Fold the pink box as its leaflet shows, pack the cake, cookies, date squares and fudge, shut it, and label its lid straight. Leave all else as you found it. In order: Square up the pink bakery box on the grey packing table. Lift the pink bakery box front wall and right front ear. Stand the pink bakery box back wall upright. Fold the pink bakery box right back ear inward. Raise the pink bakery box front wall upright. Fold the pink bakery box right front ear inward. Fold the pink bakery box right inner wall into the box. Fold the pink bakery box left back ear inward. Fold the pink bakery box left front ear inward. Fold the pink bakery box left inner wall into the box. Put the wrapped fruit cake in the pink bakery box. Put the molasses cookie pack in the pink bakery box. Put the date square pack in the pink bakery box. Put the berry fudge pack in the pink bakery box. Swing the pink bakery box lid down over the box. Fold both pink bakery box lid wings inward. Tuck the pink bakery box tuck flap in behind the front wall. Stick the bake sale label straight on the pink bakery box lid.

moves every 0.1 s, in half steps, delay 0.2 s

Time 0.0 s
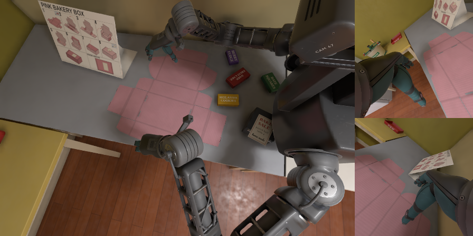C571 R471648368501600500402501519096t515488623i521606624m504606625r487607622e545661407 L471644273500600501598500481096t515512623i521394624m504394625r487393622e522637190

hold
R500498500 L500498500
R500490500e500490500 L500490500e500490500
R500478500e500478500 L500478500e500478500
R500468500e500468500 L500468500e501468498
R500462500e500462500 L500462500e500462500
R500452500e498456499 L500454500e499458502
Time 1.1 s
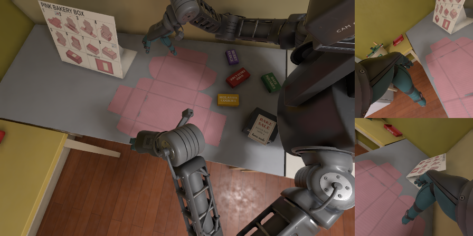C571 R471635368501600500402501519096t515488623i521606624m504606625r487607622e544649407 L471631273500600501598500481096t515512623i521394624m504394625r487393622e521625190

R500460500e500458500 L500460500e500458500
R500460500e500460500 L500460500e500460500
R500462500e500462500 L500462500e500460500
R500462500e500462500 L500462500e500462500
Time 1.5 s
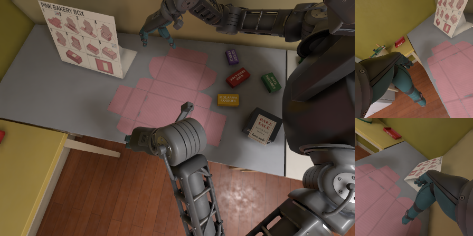C571 R471625368501600500402501519096t515488623i521606624m504606625r487607622e544638407 L471621273500600501598500481096t515512623i521394624m504394625r488393622e521614190

R500464500e500462500 L500464500e500462500
R500460500e500460500 L500462500e500462500
R500458500e498458499 L500458500e500460500
R500460500e500460500 L500460500e500460500
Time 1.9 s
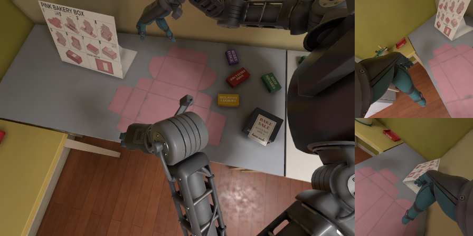C571 R471617368501600500402501519096t515488623i521606624m504606625r487607622e544631407 L471614273500600501598500481096t515512623i521394624m504394625r488393622e521607190

R500462500e500462500 L500462500e500460500
R500462500e500462500 L500462500e500462500
R500462500e500462500 L500462500e500462500
R500462500e500462500 L500462500e500462500
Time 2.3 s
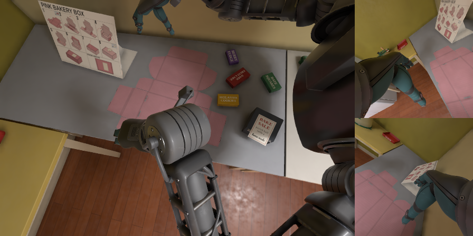C571 R471608368501600500402501519096t515488623i521606624m504606625r487607622e544622407 L471605273500600501598500481096t515512623i521394624m504394625r487393622e521599190

R500464500e500464500 L500464500e500462500
R500464500e500464500 L500464500e500464500
R500464500e500464500 L500464500e500464500
R500468500e503466500 L500468500e501466498
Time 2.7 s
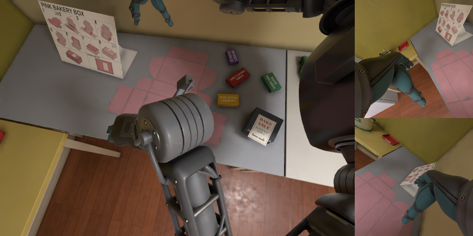C571 R471600368501600500402501519096t515488623i521606624m504606625r487607622e544614407 L471596273500600501598500481096t515512623i521394624m504394625r487393622e521590190

R500478500e506472502 L500478500e502468497
R500488500e504484501 L500488500
R500498500e502496501
hold
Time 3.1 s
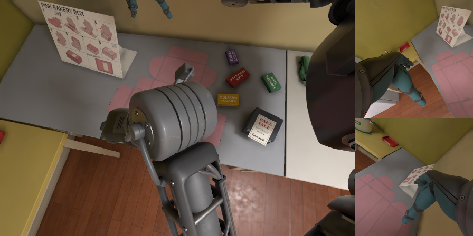C571 R471593368500600500402501519096t515488623i521606624m504606625r487607622e545606407 L471589273500600501598500481096t515512623i521394624m504394625r487393622e522582190

hold
hold
hold
L500500500t505497501i500497499m500499500
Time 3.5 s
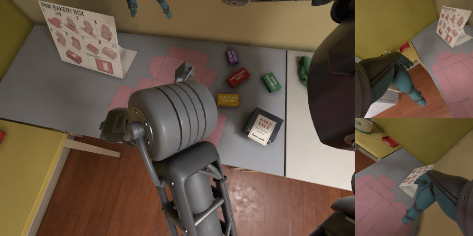C571 R471593368501600500402501519096t515488623i521606624m504606625r487607622e545606407 L471589273500600501598500481096t515512623i521394624m504394625r487393622e522582190

Lt534476501i501487494m500492499r500497499
Lt557446489i503478488m500478495r499488496
Lt554419469i505468477m500465486r497475488
Lt517411453i505474479m500468483r496472484
Lt486432460m500479486r496480486
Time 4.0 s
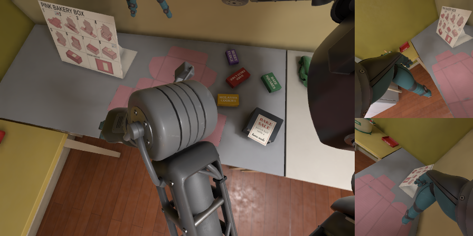C571 R471593368501600500402501519096t515488623i521606624m504606625r487607622e545606407 L471589273500600501598500481086t561480621i523379617m504379623r487386619e522582190

Li501494494m500489491r498489491
Lt490487491i500497496m501494494r499493493
Lt494495497i500497496m501495495r499494493
Rt505503501i500503499 Lt496498500
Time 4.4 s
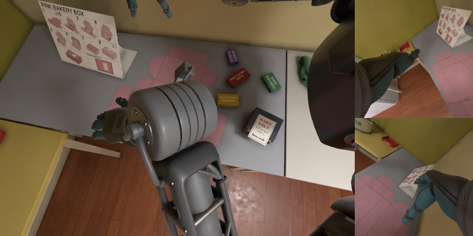C571 R471593368501600500402501519096t515488623i521606624m504606625r487607622e545606407 L471589273500600501598500481031t563401577i527360601m504352607r483361604e522582190

Rt534524502i501513494m500508499r500503499 Lt495498500m500498498
Rt557554489i503522488m500522494r499512496 Lr500499499
Rt554581469i505532477m500536486r497525488
Rt517590453i505526479m500533484r496528483
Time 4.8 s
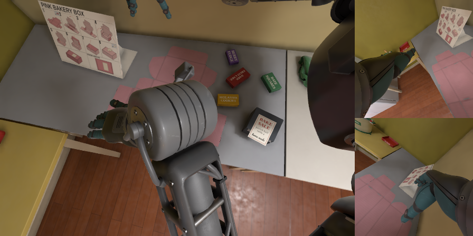C571 R471593368501600500402501519096t524493625i521609623m504608625r487607621e545606407 L471589273500600501598500481029t557397575i526360601m505347602r482355597e522582190

Rt486568460i503515486m501521486
Ri501506493m501512489r498510492
Ri500504496m500507493r499508492
Rt493504498r499507493
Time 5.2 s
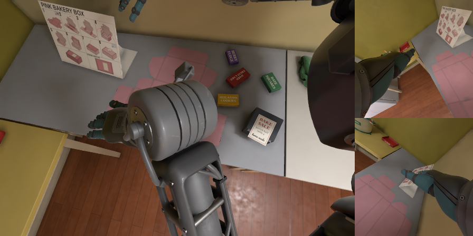C571 R471593368501600500402501519038t572590582i526639603m504646609r484636606e545606407 L471589273500600501598500481028t555396574i526360601m505347602r482355597e522582190

Rt497502499 L497520513500502500500
Ri501503496 L491556534500506500500
Rt499501500 L489584550498510499500
L489590555498512499500
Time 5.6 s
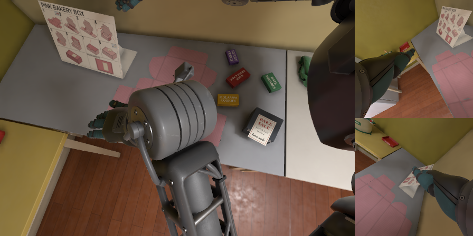C571 R471593368501600500402501519029t556603575i526642600m504653602r483645597e545606407 L470593275500600501598500480028t555396574i526360601m505347602r482355597e521584191

Ri500504496 L488590554500512500500
L488590554500510500500
Ri500502497 L488590554500510500500
Rt501500500 L488588554500512500500e490532533
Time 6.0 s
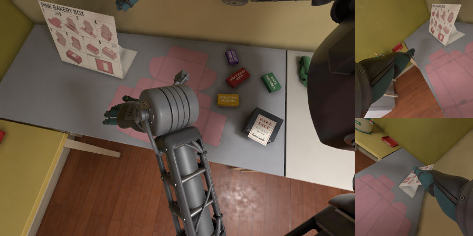C571 R471593368501600500402501519029t555604575i527642599m504653602r482645597e545606407 L468610285501600500596499472028t555396574i526360601m505347602r482355597e519591196

Ri500499501 L488588554498512499500e490530533
L488590554500510500500
Rt501500500 L488590554500510500500
Rt500500499 L489590553500510500500
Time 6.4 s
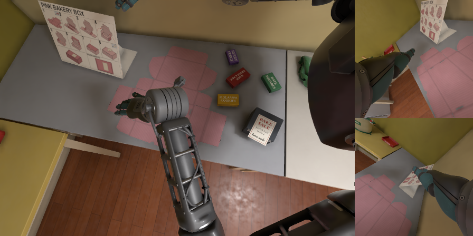C571 R471593368501600500402501519030t556604575i527644597m504653602r482645597e545606407 L465632299502600499593498464028t555396574i526360601m505347602r482355597e516601205

Rt499500500 L488588554500510500500
Rt499500500 L488588554500512500500
L488590554500512500500e496530548
Rt499501500 L489590553500510500500e496528550
